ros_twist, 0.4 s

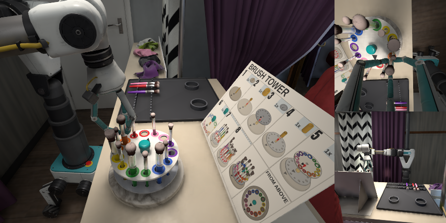R 489 -405 139, 8 11 -99, -85 52 -1, 13, tips 0 -11 199, 13 8 198, -10 7 199. Base. Camera 636 -796 466, -5 83 -56, 100 6 0

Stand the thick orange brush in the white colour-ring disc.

twist: {linear: {x: -0.002, y: -0.002, z: -0.010}, angular: {x: 0.04, y: -0.03, z: 0.00}}
gripper: {position: 0.000}
thumb: {thumb_x: 0.000, thumb_y: 0.000, thumb_z: 0.000}
index: {index_x: -0.003, index_y: -0.002, index_z: -0.001}
middle: {middle_x: 0.006, middle_y: 0.000, middle_z: -0.002}
cmd_vel: {linear: {x: 0.000, y: 0.000}, angular: {z: 0.000}}
